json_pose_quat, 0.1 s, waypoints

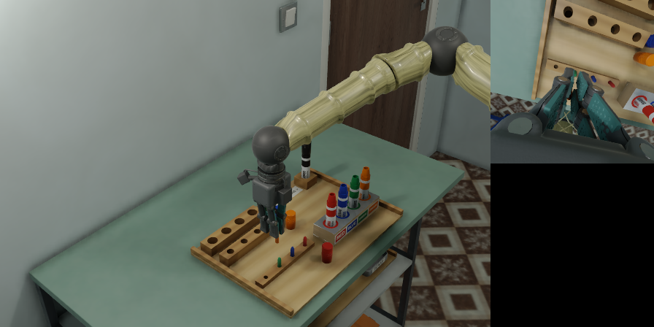R 746 72 152, 0 0 -100, -5 -100 0, 8. Camera 42 979 1105, 54 -63 -56, -77 -64 -3
{"arm": {"position": [0.746, 0.072, 0.152], "rotation": [0.000, -1.000, 0.025, 0.000], "gripper": 0.008}}

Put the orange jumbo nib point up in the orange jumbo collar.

{"arm": {"position": [0.732, -0.067, 0.201], "rotation": [0.000, -1.000, 0.023, 0.006], "gripper": 0.006}}
